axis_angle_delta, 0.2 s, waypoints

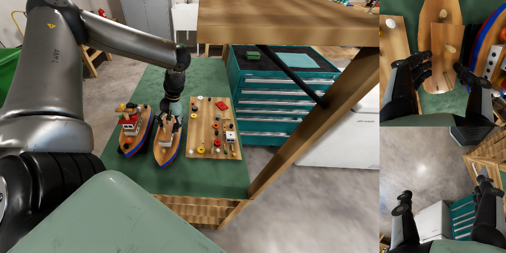R 379 -396 1134, 0 1 -100, 0 100 1, 126, tips 0 -75 145, 23 74 147, 0 74 147, -23 74 147. L 448 373 962, -20 12 -97, -44 88 19, 42, tips 0 31 144, 23 -29 147, 0 -29 146, -23 -29 146. Base. Head 33 48. Camera 120 42 1466, 56 36 -75, 54 -84 0

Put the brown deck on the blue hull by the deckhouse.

right position: 0.0 0.0 0.0
left position: 0.0 0.0 -0.6; gripper: 2.7; thumb: 0.0 -3.2 -1.3; index: 0.0 1.5 -0.4; middle: 0.0 1.5 -0.3; ring: 0.0 1.5 -0.3
base: 0.0 0.0 0.0
